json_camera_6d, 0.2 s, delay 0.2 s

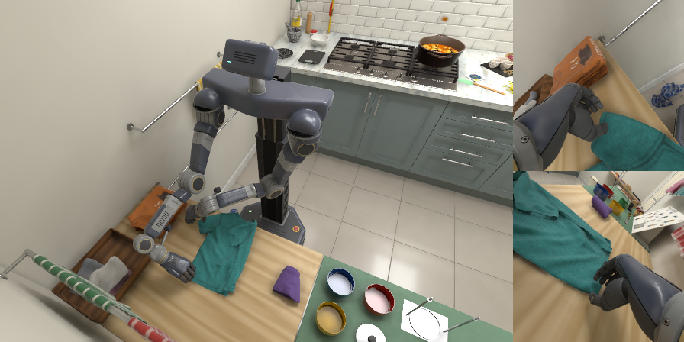R -292 424 1097, 11 67 73, 93 20 -32, 25, tips 15 27 125, 21 67 125, 4 67 125, -13 67 122, -27 69 109. L -279 233 1264, 5 66 75, 91 28 -31, 30, tips 15 -24 124, 21 -69 125, 4 -69 125, -13 -69 122, -28 -71 109. Base. Camera 1899, -6 -66 -75
{"right": {"position": [-0.292, 0.424, 1.097], "rotation": [0.360, -0.714, 0.601, 0.927, 0.197, -0.320], "gripper": 0.025, "thumb": [0.015, 0.027, 0.125], "index": [0.021, 0.067, 0.125], "middle": [0.004, 0.067, 0.125], "ring": [-0.013, 0.067, 0.122], "little": [-0.027, 0.069, 0.109]}, "left": {"position": [-0.279, 0.233, 1.264], "rotation": [0.409, -0.700, 0.586, 0.911, 0.275, -0.307], "gripper": 0.030, "thumb": [0.015, -0.024, 0.124], "index": [0.021, -0.069, 0.125], "middle": [0.004, -0.069, 0.125], "ring": [-0.013, -0.069, 0.122], "little": [-0.028, -0.071, 0.109]}, "base": [0.000, 0.000, 0.000]}

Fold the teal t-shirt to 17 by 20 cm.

{"right": {"position": [-0.291, 0.430, 1.104], "rotation": [0.362, -0.713, 0.601, 0.926, 0.199, -0.322], "gripper": 0.025, "thumb": [0.015, 0.027, 0.125], "index": [0.021, 0.067, 0.125], "middle": [0.004, 0.067, 0.125], "ring": [-0.013, 0.067, 0.122], "little": [-0.027, 0.069, 0.109]}, "left": {"position": [-0.279, 0.239, 1.271], "rotation": [0.409, -0.700, 0.586, 0.911, 0.276, -0.307], "gripper": 0.030, "thumb": [0.015, -0.024, 0.124], "index": [0.021, -0.070, 0.125], "middle": [0.004, -0.070, 0.125], "ring": [-0.012, -0.070, 0.121], "little": [-0.028, -0.071, 0.110]}, "base": [0.000, 0.000, 0.000]}
